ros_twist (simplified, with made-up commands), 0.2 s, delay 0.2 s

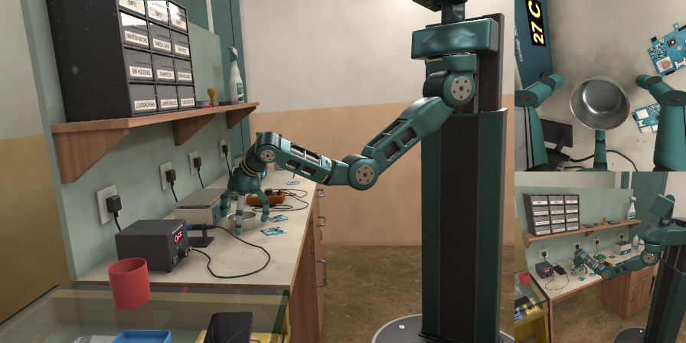R 471 -463 806, 1 -19 -98, -2 98 -19, 120, tips 0 -69 153, 59 34 153, -59 34 153. Camera 1291 269 1149, -77 -62 -18, -61 79 -8

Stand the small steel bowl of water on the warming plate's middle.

twist: {linear: {x: 0.000, y: -0.008, z: 0.000}, angular: {x: -0.18, y: 0.00, z: 0.00}}
gripper: {position: 0.101}
thumb: {thumb_x: 0.000, thumb_y: 0.013, thumb_z: 0.001}
index: {index_x: -0.014, index_y: -0.006, index_z: 0.000}
middle: {middle_x: 0.014, middle_y: -0.006, middle_z: 0.000}
